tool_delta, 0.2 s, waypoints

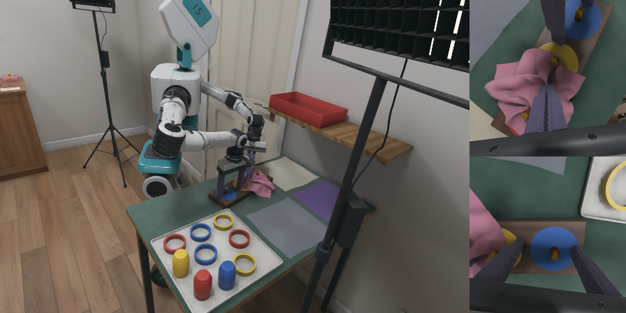R 30 681 936, -5 100 6, -80 0 -60, 89. L 118 676 1059, -5 92 -40, -99 2 16, 2. Base. Camera 723, 4 48 88, 100 -8 0

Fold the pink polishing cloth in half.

R503504518500498500501 L499498501500499500499 B500500500
